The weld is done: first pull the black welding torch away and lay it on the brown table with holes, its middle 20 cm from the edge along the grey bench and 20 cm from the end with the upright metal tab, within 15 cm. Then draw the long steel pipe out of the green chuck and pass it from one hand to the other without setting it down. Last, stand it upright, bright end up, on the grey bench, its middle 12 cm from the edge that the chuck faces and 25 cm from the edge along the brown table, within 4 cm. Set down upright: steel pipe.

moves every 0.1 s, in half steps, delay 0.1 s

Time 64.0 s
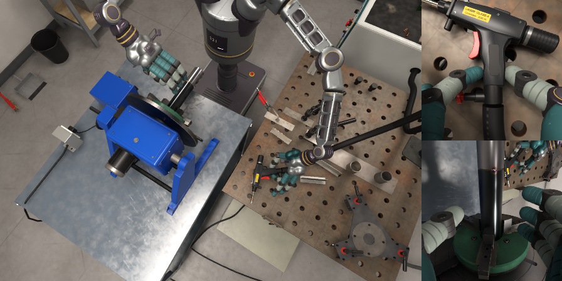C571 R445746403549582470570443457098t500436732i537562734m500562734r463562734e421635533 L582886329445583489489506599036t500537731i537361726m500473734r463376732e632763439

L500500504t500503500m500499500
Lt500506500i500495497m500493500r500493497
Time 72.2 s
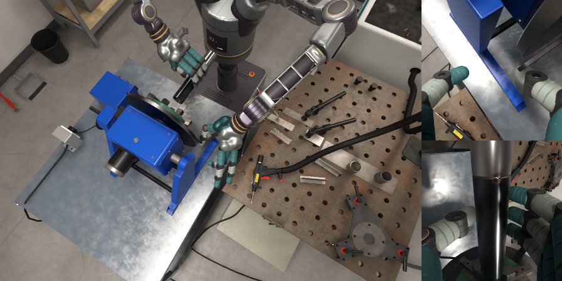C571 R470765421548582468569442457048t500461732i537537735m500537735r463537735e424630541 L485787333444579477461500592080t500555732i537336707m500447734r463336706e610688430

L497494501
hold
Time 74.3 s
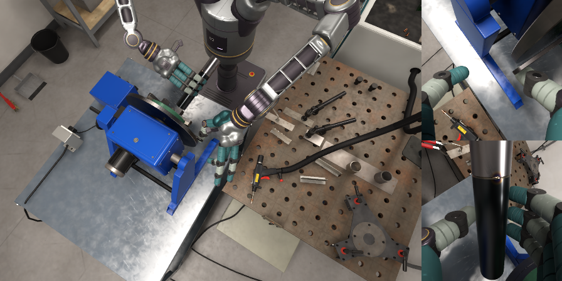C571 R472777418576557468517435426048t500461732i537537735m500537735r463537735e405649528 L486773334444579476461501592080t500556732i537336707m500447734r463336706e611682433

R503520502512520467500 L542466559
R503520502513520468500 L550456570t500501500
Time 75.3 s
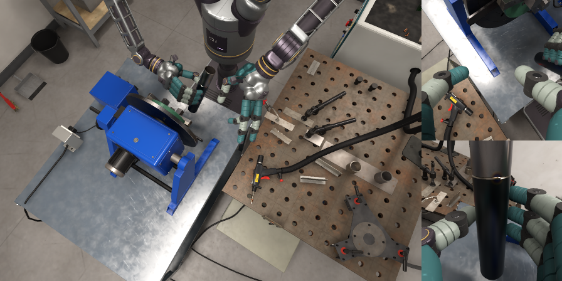C571 R475791415584520450458465416048t500461732i537537735m500537735r463537735e382681522 L509748372445579474461503592080t500555731i537336707m500447734r463336706e629653474

R506522501514520471500e473566494 L486472598506512497500
R507522500514518471500 L469480602506514497500
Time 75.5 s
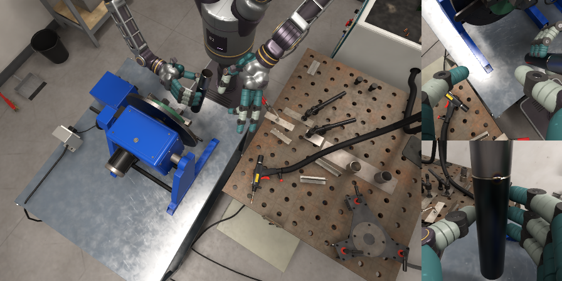C571 R475793414582513445449475418048t500461732i537537735m500537735r463537735e378689522 L509745382445580476463503593080t500555731i537336707m500447734r463336706e630649482

R508522502512518470500 L461486604506516497500e500494512
R506518501512516475500 L455490603506516497500e500498504
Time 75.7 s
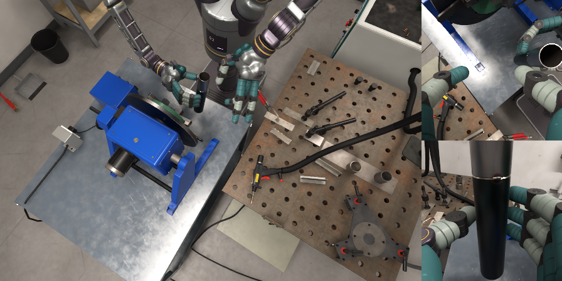C571 R476796414580507440441486420048t500461732i537537735m500537735r463537735e376696521 L505744393445581479467502594080t500555731i537336707m500447734r463336706e630646487

R505512503509514480500 L459490596505516496500e499498502
R505504503506508485500 L467490582505514496500e498498496
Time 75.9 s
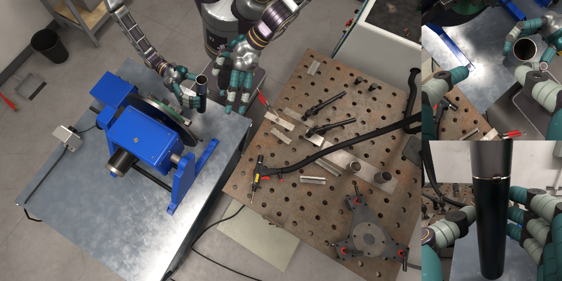C571 R476799413576503436436494424048t500461732i537537735m500537735r463537735e373703521 L500743403446582482471502596080t500555731i537336707m500447734r463336706e630645490

R504500505504506493500 L475490564505510499500e497502494
L483492541504508500500e499504490
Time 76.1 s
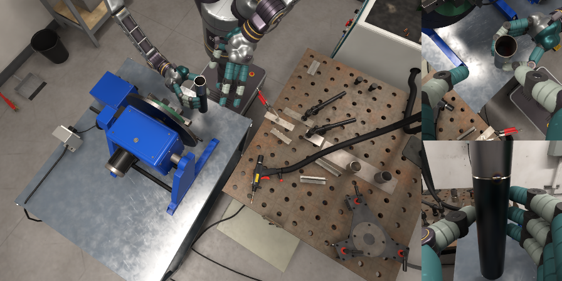C571 R476800413575500434434499425048t500461732i537537735m500537735r463537735e372707521 L497743411447583484475502597080t500555731i537336707m500447734r463336706e629644492

R501496505500500500500 L492494526e498504487
L497494514e499504486
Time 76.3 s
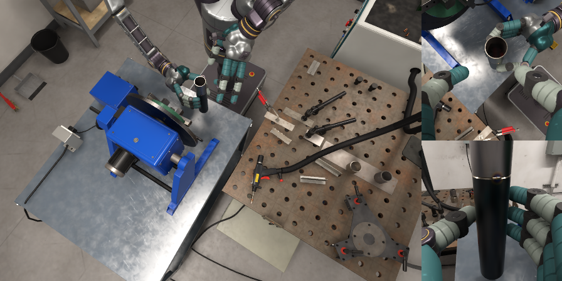C571 R477800413574500433433500426048t500461732i537537735m500537735r463537735e372708522 L496743415447583486476502597080t500555731i537336707m500447734r463336706e629644492

R499494502
hold
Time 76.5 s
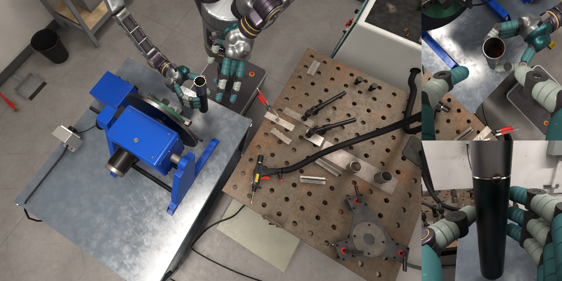C571 R477800413574500433433500426048t500461732i537537735m500537735r463537735e372708522 L495742415446583487477501597080t500555731i537336707m500447734r463336706e630644492

hold
hold
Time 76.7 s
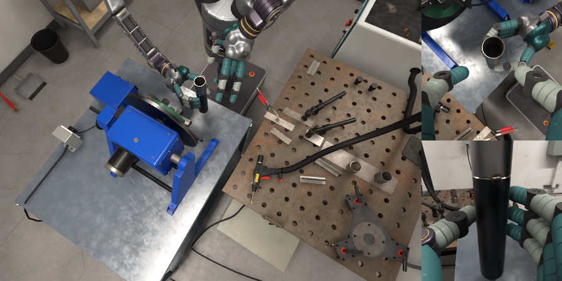C571 R477800413574500433433500426048t500461732i537537735m500537735r463537735e372708521 L495742415446583487477500597080t500555731i537336707m500447734r463336706e630644492

R500494504
L496500502
L492506502
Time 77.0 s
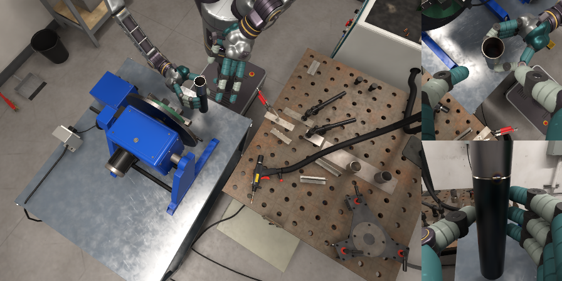C571 R477800413574500433433500426048t500461732i537537735m500537735r463537735e372708521 L495742415446583487477500597080t500555731i537336707m500447734r463336706e630645491

L483518502
L474532501501500498500
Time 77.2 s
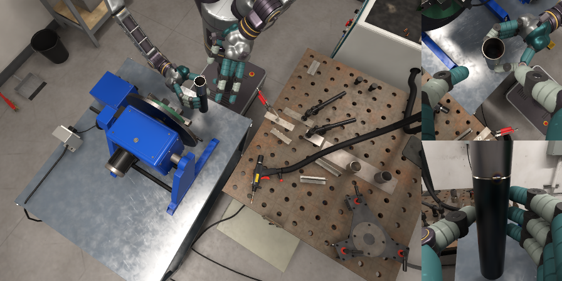C571 R477800413574500433433500426048t500461732i537537735m500537735r463537735e372708522 L495743415446583487478500597080t500555731i537336707m500447734r463336706e629644491

L466542499
L463546500
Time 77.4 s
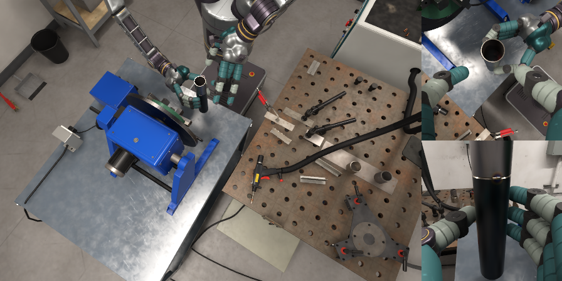C571 R477800413574500433433500426048t500461732i537537735m500537735r463537735e372708522 L492747415446584488478499598080t500555731i537336707m500447734r463336706e625642488

R500494504500500500500 L465544501
L470540499
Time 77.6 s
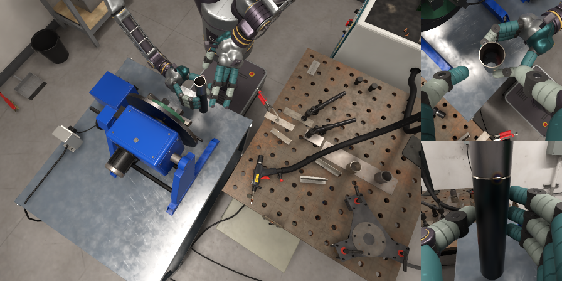C571 R477800413574500433433500426048t500461732i537537735m500537735r463537735e372708522 L488753414447584489478499598080t500555731i537336707m500447734r463336706e619639485

L473538499t500499500m500501500
L475534500t500496500m500505500e467500465
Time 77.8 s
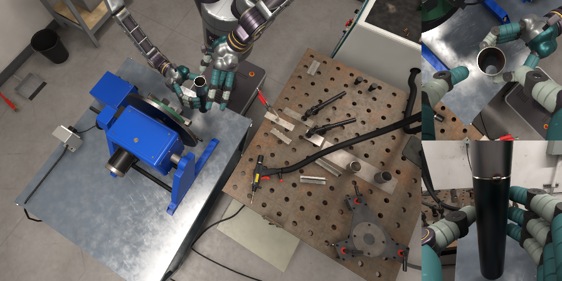C571 R477800413574501433433500426048t500461732i537537735m500537735r463537735e372708522 L484758413447584489478499598080t500555731i537336707m500447734r463336706e614638481

L479530500e473504466
L486522501498498499500t500496500m500505500e478502474
